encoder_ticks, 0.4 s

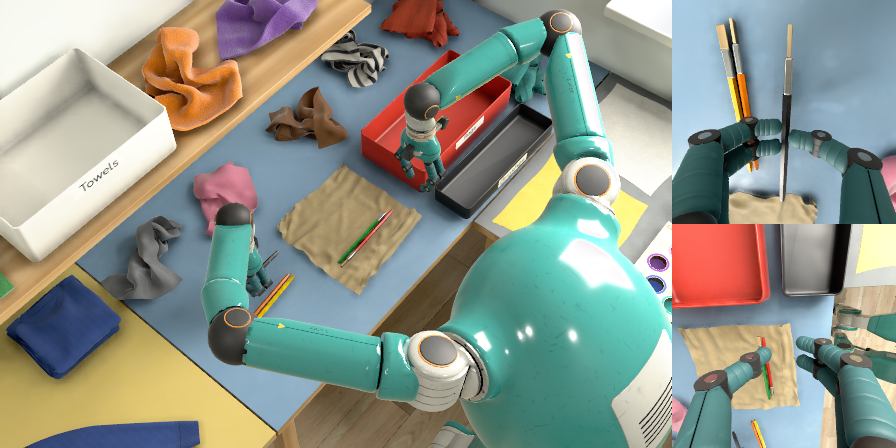R joints 130 77 -92 123 -74 80 71, 428 -180 136, -2 0 -100, -100 0 2, 27, tips 0 -22 146, 12 21 147, -12 21 147. L joints 116 62 -93 88 -82 73 49, 581 206 35, 1 0 -100, 100 0 1, 6, tips 0 13 129, 12 -10 130, -12 -10 130. Torso joints 362. Base. Camera -223 768 1614, 39 -41 -82, -76 -65 -4
3521,2926,1005,3450,1203,2955,2861,27,0,-22,146,12,21,147,-12,21,147,3362,2759,985,3045,1119,2879,2603,6,0,13,129,12,-10,130,-12,-10,130,362,0,0,2048

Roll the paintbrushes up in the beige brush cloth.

3521,2926,1005,3450,1203,2955,2861,27,0,-23,146,12,21,147,-12,21,147,3388,2707,995,3116,1104,2890,2732,0,0,10,128,12,-8,129,-12,-7,129,362,0,0,2048
